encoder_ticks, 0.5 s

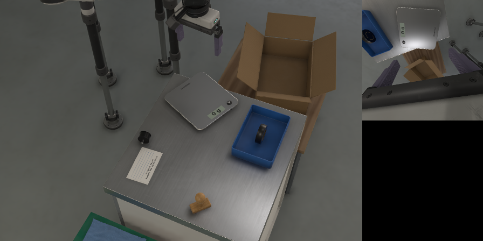R joints 42 103 -78 114 -72 93 -59, 651 136 954, 0 5 -100, -73 -69 -3, 110. Torso joints 561. Camera 1574 -100 1885, -58 11 -80, 23 97 -4
2528,3224,1166,3346,1229,3107,1374,110,561

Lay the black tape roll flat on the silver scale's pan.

2524,3214,1158,3327,1220,3083,1410,110,561
